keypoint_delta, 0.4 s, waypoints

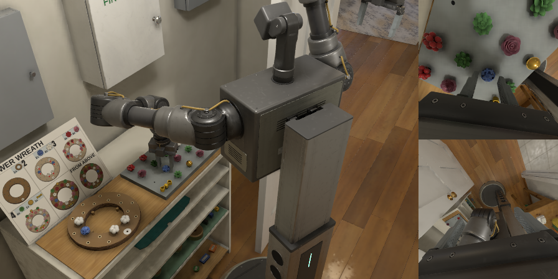R 525 545 1265, -10 99 -4, 61 3 -79, 110. L -215 1124 1269, 0 100 0, 97 0 -24, 43. Base. Camera 2031, -2 62 79, 100 3 0

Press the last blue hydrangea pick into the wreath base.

R499500500 L500521500 B500500500
